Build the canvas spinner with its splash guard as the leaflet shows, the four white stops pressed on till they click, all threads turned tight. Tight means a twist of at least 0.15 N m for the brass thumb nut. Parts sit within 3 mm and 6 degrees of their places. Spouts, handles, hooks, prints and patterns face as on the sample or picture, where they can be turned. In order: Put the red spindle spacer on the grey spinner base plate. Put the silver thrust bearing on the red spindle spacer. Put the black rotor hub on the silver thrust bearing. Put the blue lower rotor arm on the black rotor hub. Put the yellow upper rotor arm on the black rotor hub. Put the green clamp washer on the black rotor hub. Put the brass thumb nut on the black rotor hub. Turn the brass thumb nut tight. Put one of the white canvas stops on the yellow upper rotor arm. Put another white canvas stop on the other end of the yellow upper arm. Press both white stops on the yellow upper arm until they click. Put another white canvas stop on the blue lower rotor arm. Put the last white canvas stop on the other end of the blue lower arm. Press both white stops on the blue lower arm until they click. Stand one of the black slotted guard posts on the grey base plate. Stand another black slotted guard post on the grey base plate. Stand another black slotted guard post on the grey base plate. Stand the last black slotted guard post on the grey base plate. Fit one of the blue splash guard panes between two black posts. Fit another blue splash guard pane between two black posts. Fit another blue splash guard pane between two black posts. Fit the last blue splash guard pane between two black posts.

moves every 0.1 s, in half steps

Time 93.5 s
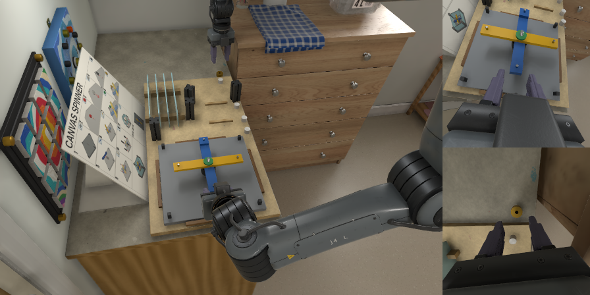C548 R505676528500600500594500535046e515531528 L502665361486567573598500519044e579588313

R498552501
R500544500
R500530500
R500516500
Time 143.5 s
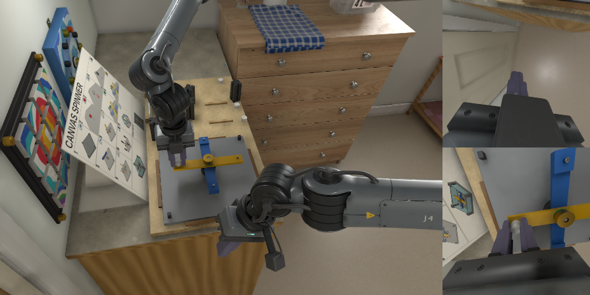C548 R475667386501600500598499518019e489570454 L505654317463593493591538517000e607573296

R500508500
R502508499
R503506500
hold
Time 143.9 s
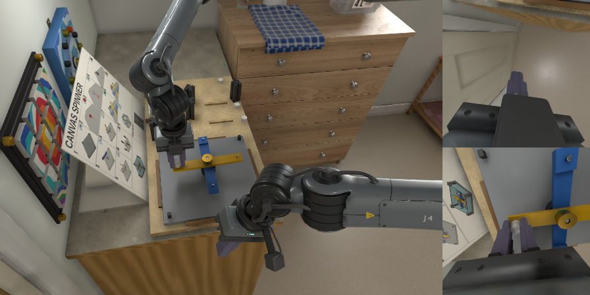C548 R475668386501600500598499518019e489570454 L505654317463593493591538517000e607573296

hold
R504500502
R504500502500500500513
hold
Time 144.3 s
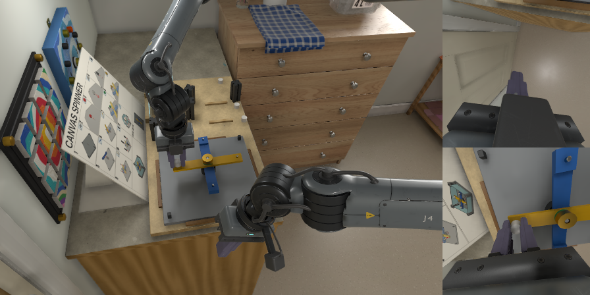C548 R475668386500600500598500518019e489570454 L505654317463593493591538517000e607573296

R503500500
hold
hold
hold
hold
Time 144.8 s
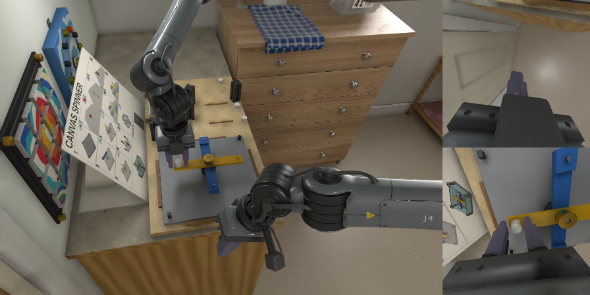C548 R475668386501600500598499518032e489570454 L505654317463593493591538517000e607573296

R500486500
R500470500
R502452506
R508440511
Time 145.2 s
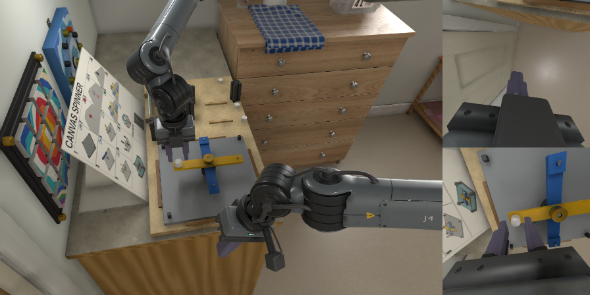C548 R476660387500600500598500518032e488569456 L505654317463593493591538517000e607573296

R517444525e487486534
R529454538e480474544
R543476558e482470557
R554498570500500500503e500482569
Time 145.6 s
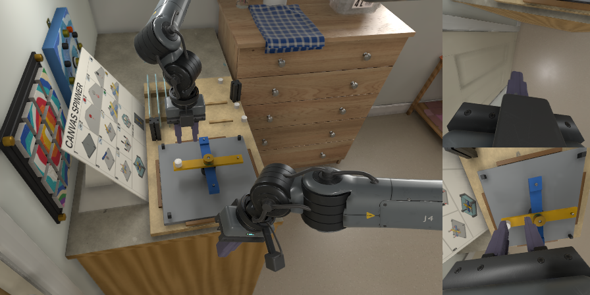C548 R483652397500600500598500518032e484564466 L505654317463593493591538517000e607573296

R563516578e523496577
R566524583
R566526583
R566526583
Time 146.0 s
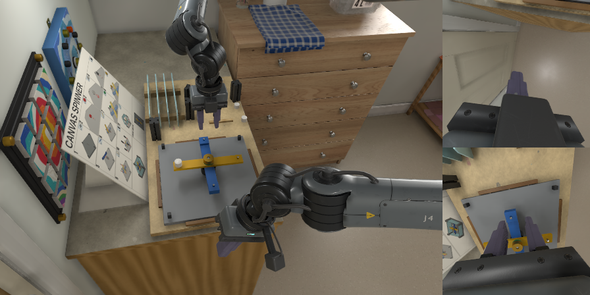C548 R495656413500600500598500518035e491564484 L505654317463593493591538517000e607573296

R564526584
R564526584
R566526583
R564526584
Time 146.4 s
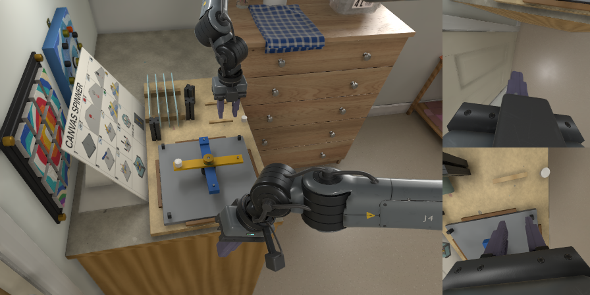C548 R512663434500600500598500518035e501560502 L505654317463593493591538517000e607573296

R563526583e537466560
R561526579
R549528563
R538532547
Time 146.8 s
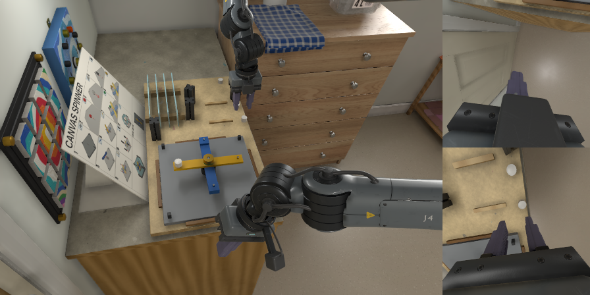C548 R524669450500600500598500518035e509553513 L505654318463593493591538517000e607573296

R522542531
R514548520
R507542507
R503532500
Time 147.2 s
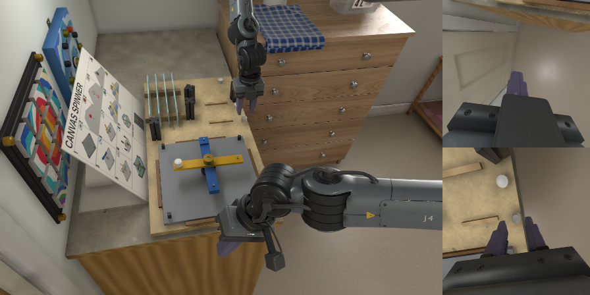C548 R527678453500600500598500518035e512556512 L505654317463593493591538517000e607573296

R499518498
hold
hold
hold
R500506500500498500500
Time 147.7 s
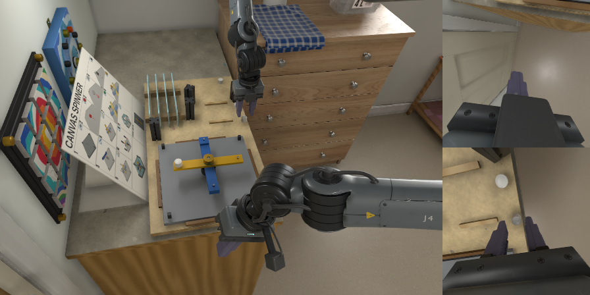C548 R527680453500600500598500518035e512557511 L505654317463593493591538517000e607573296

R501514502
R501524502
R500528500
R500524500501500502500
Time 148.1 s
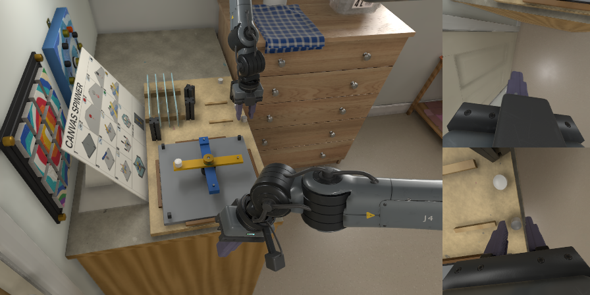C548 R527685454500600500598500519035e512560509 L505654317463593493591538517000e607573296

R500516500
R500508500
hold
hold
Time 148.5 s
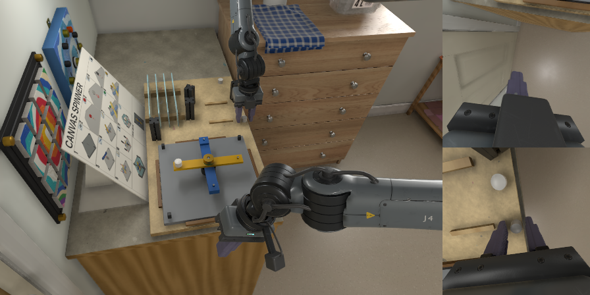C548 R527687453499600500598500519035e512561508 L505654317463593493591538517000e607573296

R500500500500500500465
hold
hold
hold
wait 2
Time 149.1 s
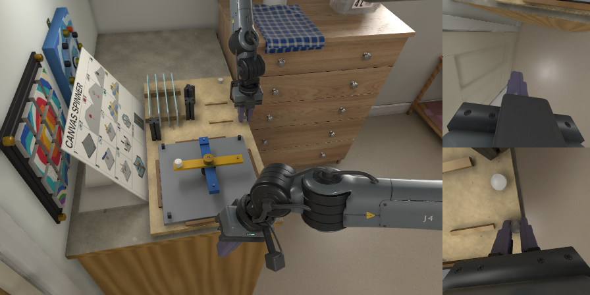C548 R527687453499600500598500519019e512561508 L505654317463593493591538517000e607573296

hold
hold
Le496498491
Le488492476
Le483490465
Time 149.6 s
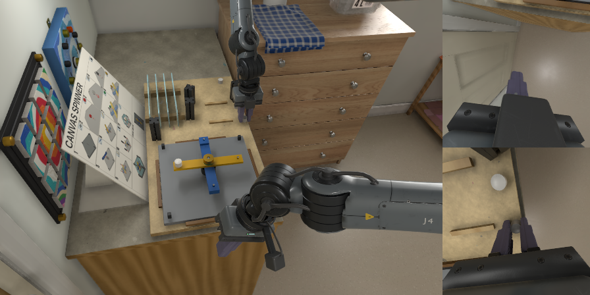C548 R527687453499600500598501519019e512561508 L505654317463593493591538517000e605572293

R500498500 L500500503e481492469
R500486500 L494500512502498499500e483502490
R499472498 L490500527502496496500e484516512
R497454492e489476515 L481500550504494492500e473532534
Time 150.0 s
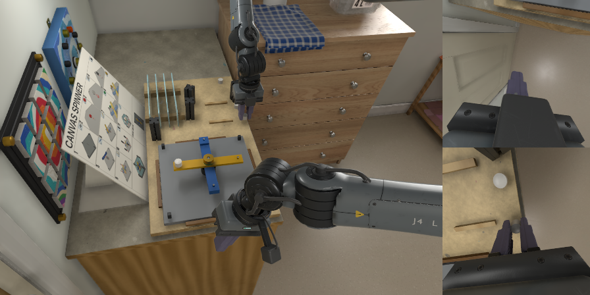C548 R527683453500600500598500519019e512560509 L503654322465593493591535519000e602573291

R496442481 L471498567505490489500e459542546
R491444460 L463498583504488488500e444548556
R491452438 L460500589504486485500e434548559
R487458416 L460498592507486485500e428542561
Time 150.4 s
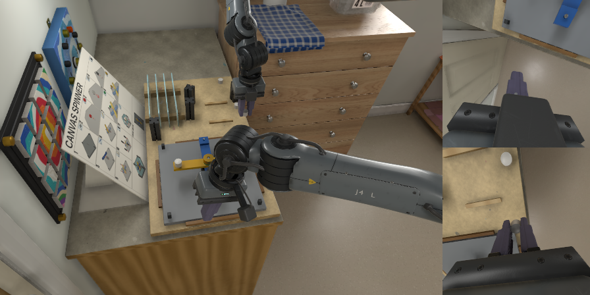C548 R525672445499600500598501519019e509557509 L496654338474596493592527528000e590582302

R484462404 L460496592505488487500e429536562
R485462398 L462498593505488487500
R484462401 L461498594505486487500
R484462401 L460496592505486487500
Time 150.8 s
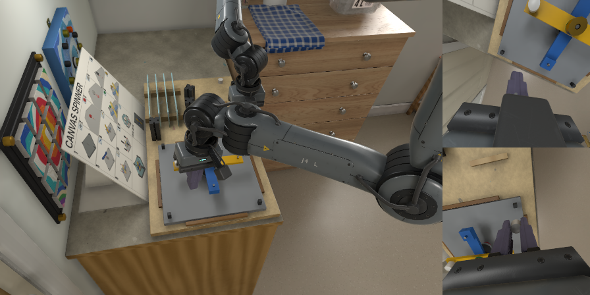C548 R521662420499600500598501519019e506568496 L486653361486599495591515540000e574589316

R485462403e490552402 L460496592507486485500
R486464404e480542392 L463498590507486485500
R485470410e462522387 L466500583505488487500
R487488426e451500403 L471510567504490488500
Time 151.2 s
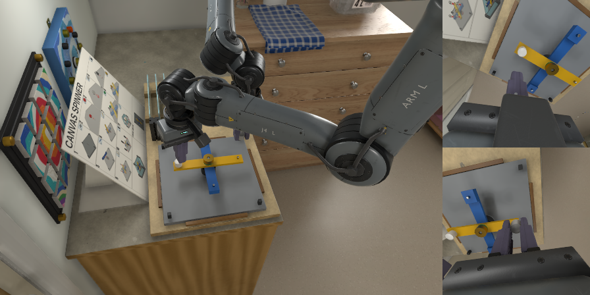C548 R518655399499600500598501519019e502576474 L478653380497600499587503549000e559590333

R489512446e458490430 L479522549504492492500
R495534469e480494465 L487536531502496496500
R500548486e500500490 L495544518
R500544497 L499540508
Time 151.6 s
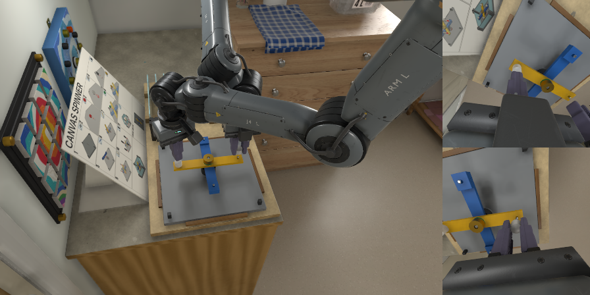C548 R517663393500600501598500519019e497575463 L475661386501600500586500551000e552588341

R501530502 L500528503
R501516502 L499514498
hold
hold
hold
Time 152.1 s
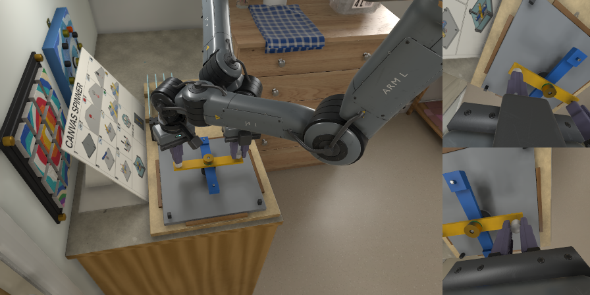C548 R517666393500600500598500519019e497575464 L475664386500600500586500551000e551588342

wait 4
R500502500
R500504500
R503506500
R503508500
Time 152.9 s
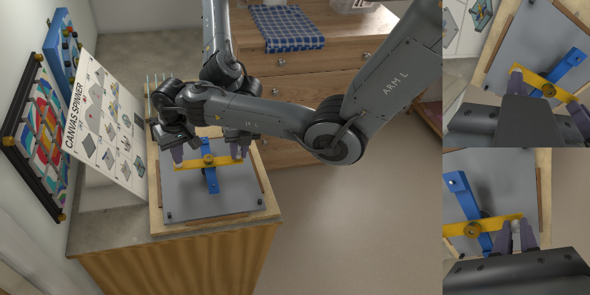C548 R517666393500600500598500519019e497575464 L475664386500600500586500551000e551588342

R500510500
R498510501
R500506500
R500504500
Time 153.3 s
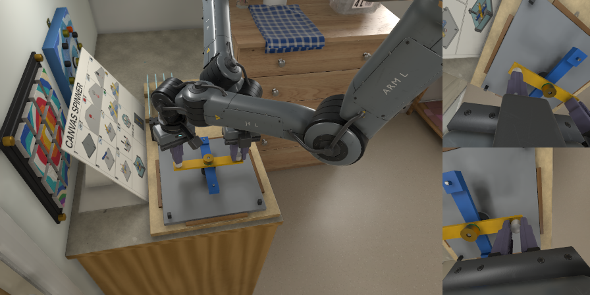C548 R517668393500600500598500519019e498576464 L475664386500600500586500551000e551588342

hold
hold
R500500500500498500510
hold
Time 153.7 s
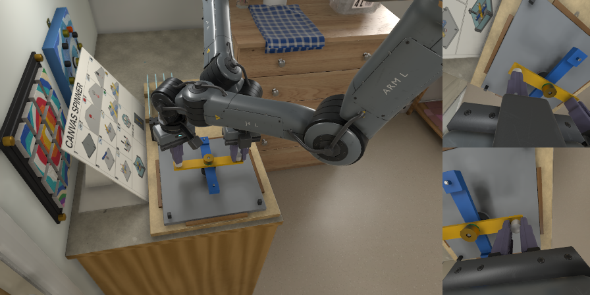C548 R518669393500600500598500520019e498576464 L475664386500600500586500551000e551588342

hold
hold
hold
hold
R500498500
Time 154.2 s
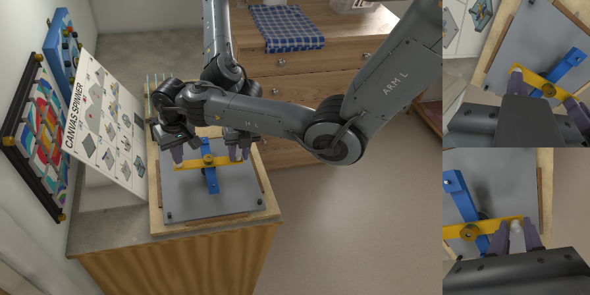C548 R518669393500600500598500520029e498576464 L475664386500600500586500551000e551588342

R500490500
R500482500
R500480500
R498482501
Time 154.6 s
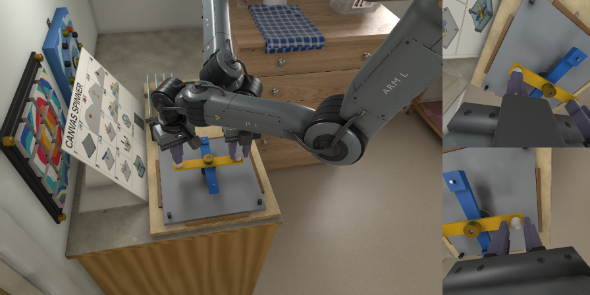C548 R517665393499600500598500520029e497575464 L475664386500600500586500551000e551588342

R500488500
hold
hold
R500500500500500500471
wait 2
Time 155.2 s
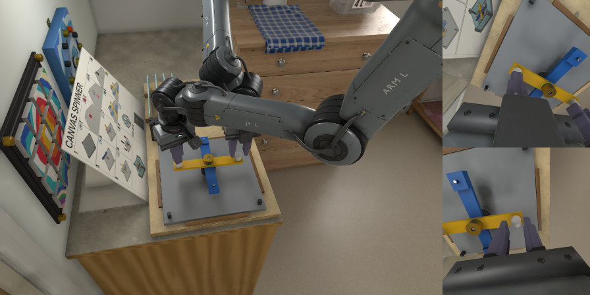C548 R517664393500600500598500520029e497575464 L475664386500600500586500551000e551588342

hold
hold
hold
hold
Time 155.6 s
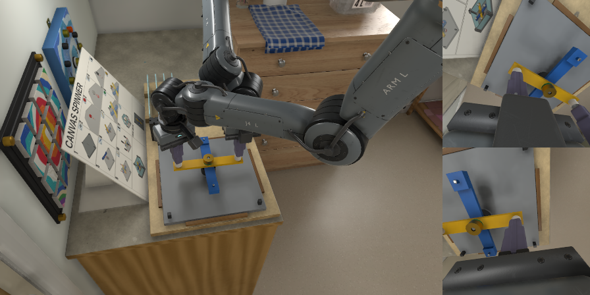C548 R517664393500600500598500520000e497575464 L475664386500600500586500551000e551588342

hold
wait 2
R500504500 L500504500
R500508500 L500508500
R500510500 L500508500
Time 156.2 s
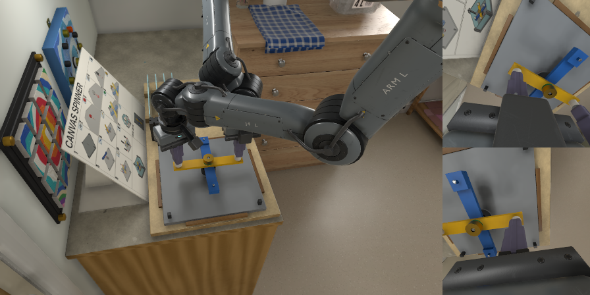C548 R517665394499600500598500520000e497575464 L475665386500600500586500551000e551588342

R500508500 L500508500
R500510500 L500510500e495500493
R501514502 L500514500
R501516502 L500518497
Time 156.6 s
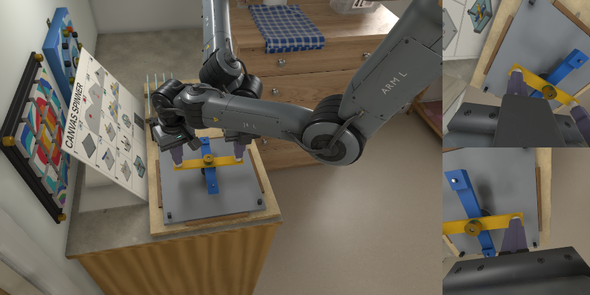C548 R517665393500600500598501520000e498575464 L475665386500600500586500551000e550588342

R501520504 L502520496
R501524504 L502522496
R501526504 L502526496
hold
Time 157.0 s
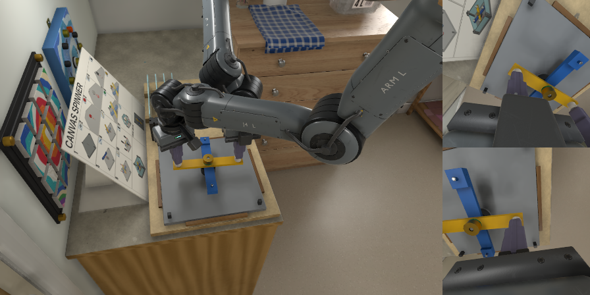C548 R517665393500600499598501520000e498575464 L475666387500600500586499551000e550588342

hold
R501528509
hold
R501526509 L503524490
R501516509 L503516490
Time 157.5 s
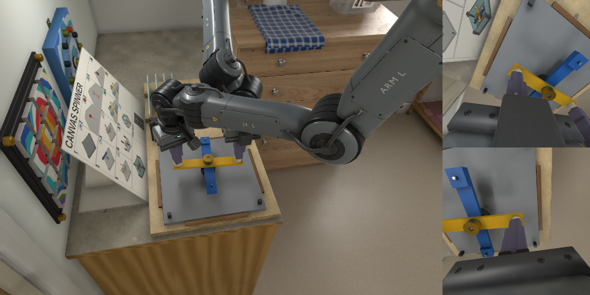C548 R517665392500600499598501520000e498575464 L475665387500600501586499551000e550588342

R501506509 L503504490
R500496507 L503494493
R500486503 L502486496
R500486500 L500486500
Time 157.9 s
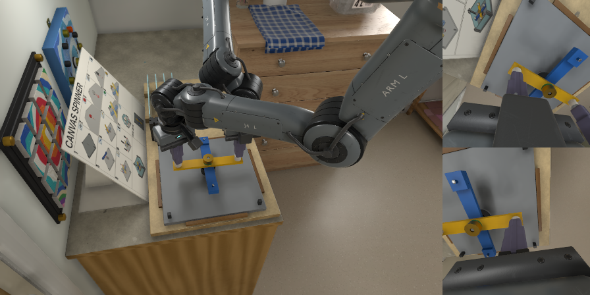C548 R517664393500600500598500520000e498576465 L475664386500600500586500551000e551589341

hold
R500500500
hold
hold
hold
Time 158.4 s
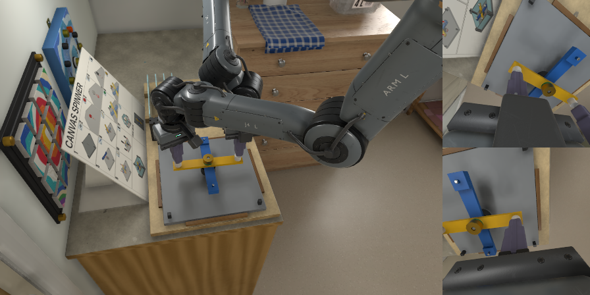C548 R517663393500600500598500520000e498576465 L475663386500600500586500551000e551588341

R500488500 L500488500
R501476504 L502474496
R501468522 L509464481
R501468543501500502510 L516462464500502503500
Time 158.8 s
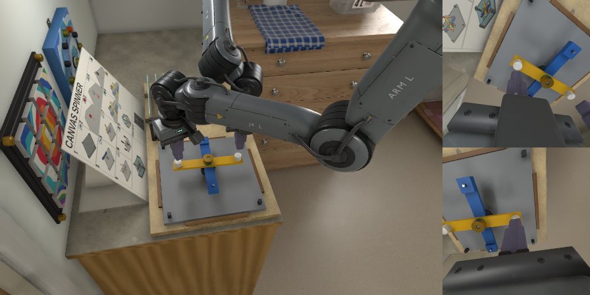C548 R518658395500600500598500520000e497575467 L476658384500600500586500551000e553589339

R503484567500502500509e497480561 L522474445496506508500
R506506584500502500512 L529490430495512513500
R505518597 L536500416495516513500
R507520600502500499510 L541502405495514513500
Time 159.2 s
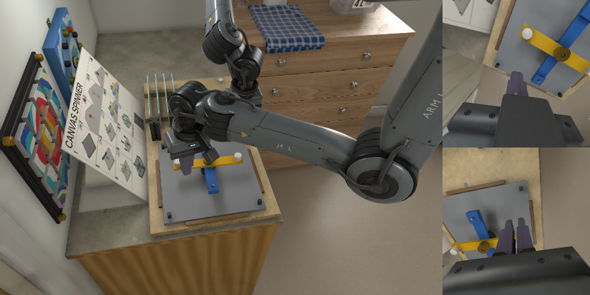C548 R518659416499600501598501519011e498569484 L483654366490599497590510542000e565590326

R504520600 L541500402494514516500
R504520600499500498505 L541500402494514516500
R505520601e518440585 L543502401493514515500
R503518601498500501506e520440574 L541502402493514515500
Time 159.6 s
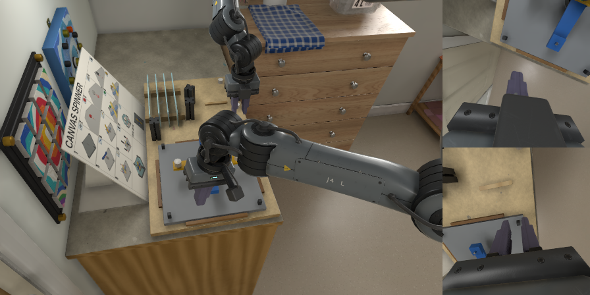C548 R519663438500600501598500519028e502558504 L493654345478597494592523532000e581586307

R503520598 L540500401495514513500e572458432
R506520599500500500505 L542500404495514513500e570452436
R506520599 L540500411495514513500
R503520591500502500503 L533500418495512513500
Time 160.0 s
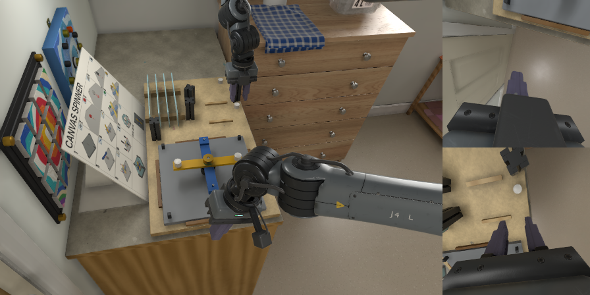C548 R520667460500600501598500519037e508546517 L502654324467594493592534521000e596576292

R503524574 L523500442497508510500
R504530554 L515500465499504506500
R500540534 L507500485
R499546520 L501500494498500501500
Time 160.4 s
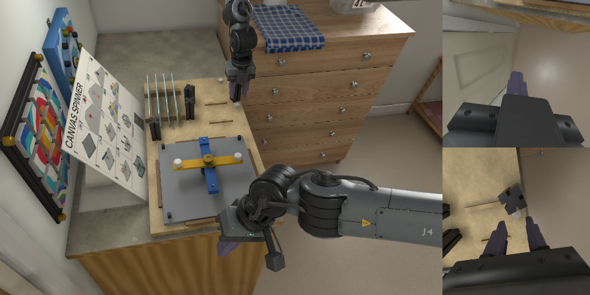C548 R520675471500600501598500518036e512544520 L505654318463593494591538518000e601569285

R500540507
R501530502
R502516499
hold
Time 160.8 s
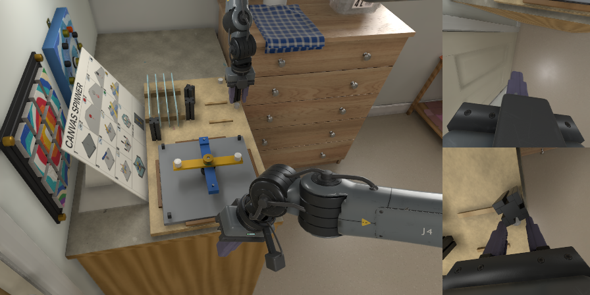C548 R521680471500600501598500518036e511548518 L505654318463593493591538517000e601569285

R498500501
hold
hold
hold
R502506499
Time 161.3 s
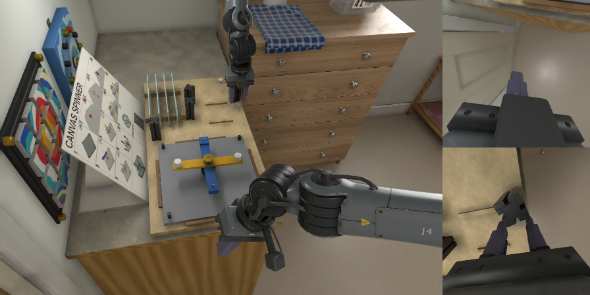C548 R520680472500600501598500518036e511548518 L505654318463593493591538518000e601569285

R500514497499498498500
R500522497
R500528500
R501524502
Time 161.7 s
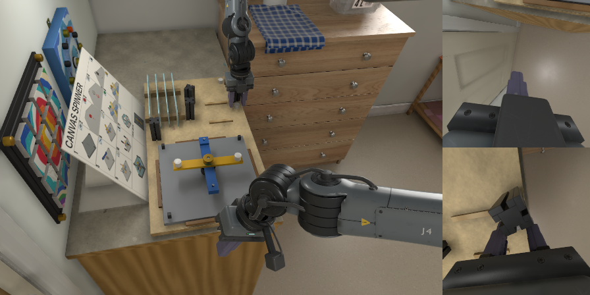C548 R521685471500600500598500519036e511551515 L505654318463593493591538518000e601569285

R500516500
R498508501
R500504500
hold
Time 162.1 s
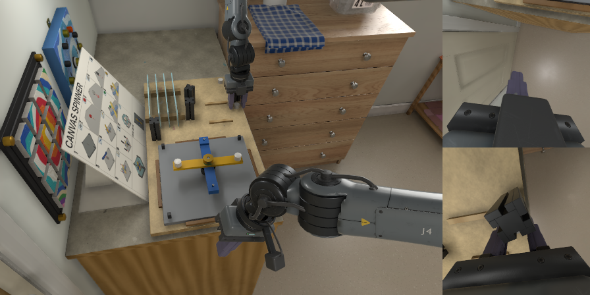C548 R521687471500600500598500519036e511553514 L505654318463593493591538518000e601569285

R500500500500500500464
hold
hold
hold
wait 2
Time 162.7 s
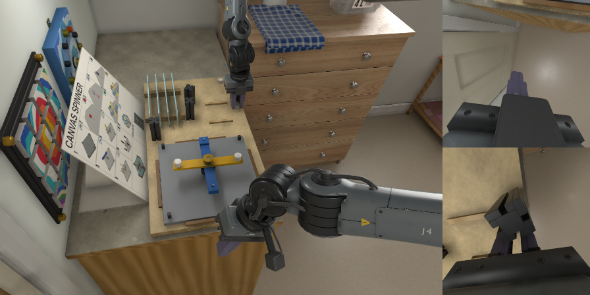C548 R521687471500600500598500519019e511553514 L505654318463593493591538518000e601569285

hold
hold
R500488500e493490505
R500472497
R497456492
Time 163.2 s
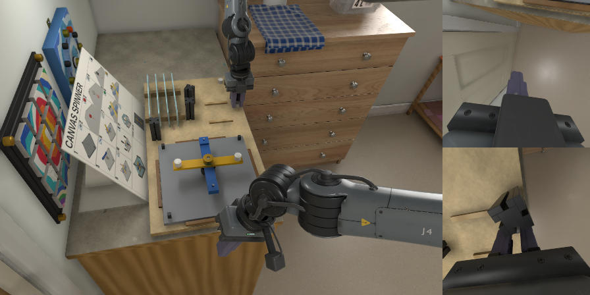C548 R521684471500600500598500519019e510551515 L505654318463593493591538518000e601569285

R496446481
R492450461
R488462442
R482470419
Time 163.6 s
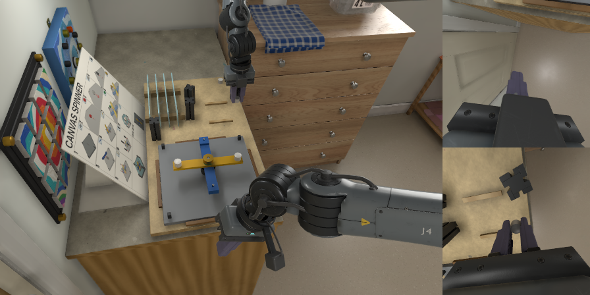C548 R519674463500600500598500519019e509547517 L505654318463593493591538518000e601569285

R481476403e466532458
R479478397e463538448
R477478398e466540441
R478478400e467542435
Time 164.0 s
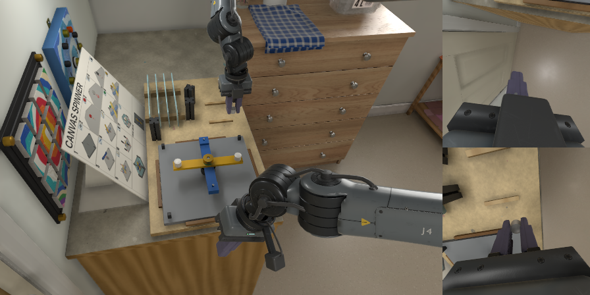C548 R515668441500600500598500519019e502555506 L505654318463593493591538518000e600569285

R478478400e469544429
R480478399e472544422
R480478399e472540415
R480478399
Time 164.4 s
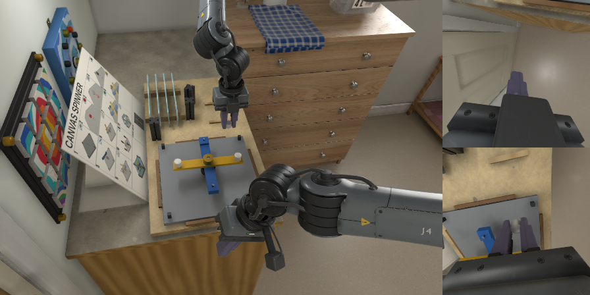C548 R510663419500600500598500519019e496565489 L505654318463593493591538518000e601569285

R478478400
R478478400
R478478400
R481478401
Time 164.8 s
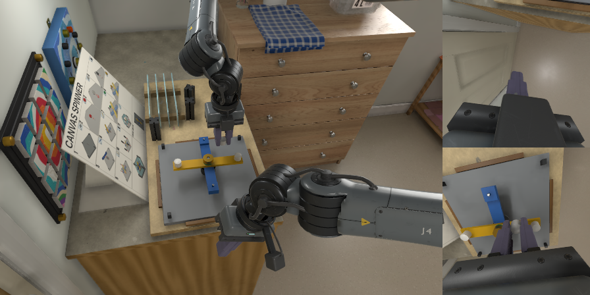C548 R505658396500600500598500519019e492571468 L505654318463593493591538518000e601569285

R481478401e472492398
R480480406e455468395
R479484415e464464403
R486502432e489482429
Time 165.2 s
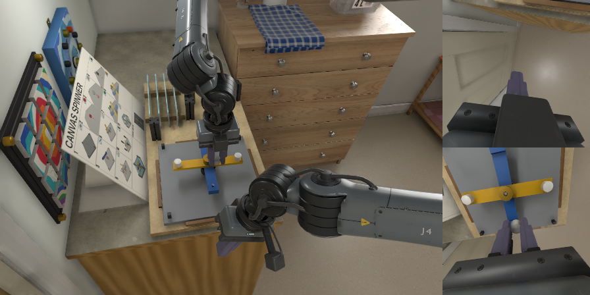C548 R502654378500600500598500519019e485566445 L505654318463593493591538518000e600569285

R493522451e505498452
R496540473
R496548488
R500542497e517516500
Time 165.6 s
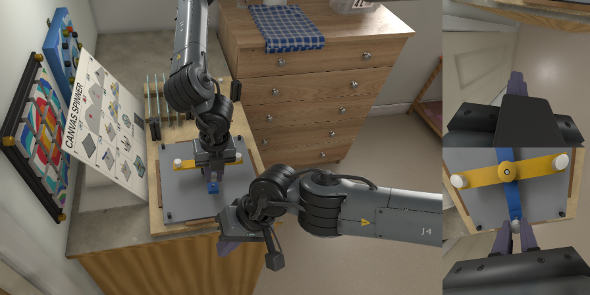C548 R500662368501600501598499519019e487567437 L505654318463593493591538518000e601569285

R500530500e515514504
R498516501
hold
R500500500
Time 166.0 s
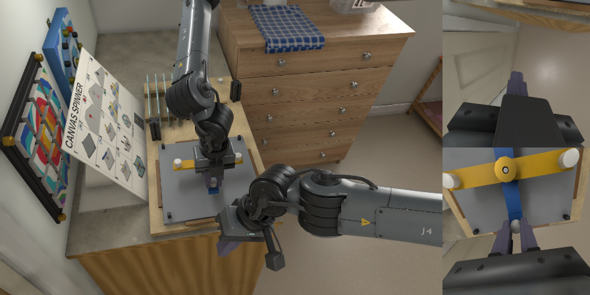C548 R500666368500600500598500519019e489569437 L505654318463593493591538518000e601569285

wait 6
R498502501
R500504503
R500506503
R500508500
